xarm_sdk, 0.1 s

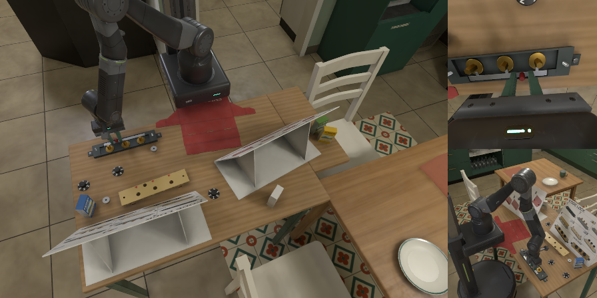R 227 -408 826, 0 0 -100, 0 -100 0, 24. Base. Camera 967 -253 1770, -49 23 -84, 36 93 4
arm.set_servo_cartesian([226.9, -408.4, 825.5, -180.0, 0.2, -0.2])
arm.set_gripper_position(183)
base.move(0.0, 0.0, 0.0)

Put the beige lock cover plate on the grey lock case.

arm.set_servo_cartesian([226.9, -408.1, 830.1, -180.1, 0.2, -0.2])
